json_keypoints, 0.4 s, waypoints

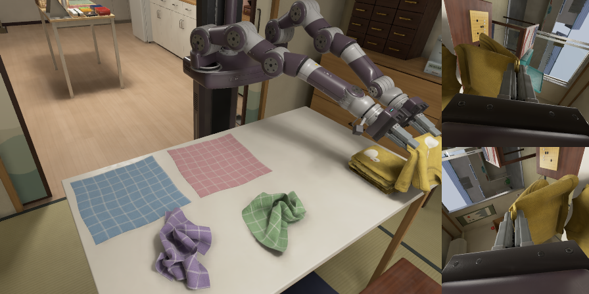R 799 67 964, 92 17 -35, -35 0 -94, 7. L 800 184 968, 94 -4 -33, 33 0 94, 7. Base. Camera 1096 -802 1420, -69 47 -56, 54 84 4
{"right": {"points": [688.2, 45.6, 1005.3, 803.6, 66.7, 976.7, 794.0, 66.6, 951.0]}, "left": {"points": [686.5, 189.9, 1007.4, 804.0, 184.5, 980.2, 795.1, 184.5, 954.9]}, "base": [0.0, 0.0, 0.000]}

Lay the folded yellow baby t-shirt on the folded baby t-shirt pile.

{"right": {"points": [582.7, 47.3, 928.4, 698.8, 64.7, 900.5, 690.1, 64.8, 876.2]}, "left": {"points": [583.1, 187.1, 930.4, 700.4, 181.8, 902.7, 692.0, 181.8, 878.7]}, "base": [0.2, -0.2, 0.000]}
